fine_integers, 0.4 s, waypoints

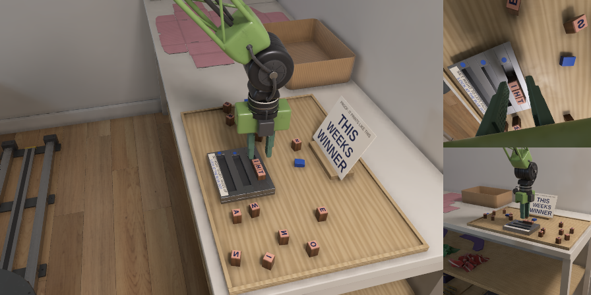R 922 -12 53, 0 0 -100, 100 -5 0, 30. Camera 725 -653 651, 13 75 -65, 98 -17 -1
92232,-1173,5337,22733,21656,48,2988

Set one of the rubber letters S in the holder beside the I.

97020,1249,5326,27856,14485,20,2995
